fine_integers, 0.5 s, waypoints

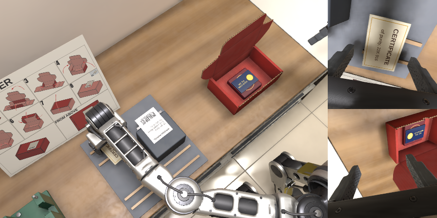R 402 -224 201, 23 35 -91, -14 93 33, 79. L 541 488 66, 0 0 -100, -12 99 0, 94. Camera 201 541 1059, 31 -23 -92, -59 -81 1
40229,-22385,20123,-1364,28370,5107,7928,54091,48841,6556,-1955,31347,3,9404

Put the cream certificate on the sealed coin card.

40301,-22310,20028,-1374,28324,5005,7928,54142,49042,2653,-1847,31361,0,9404
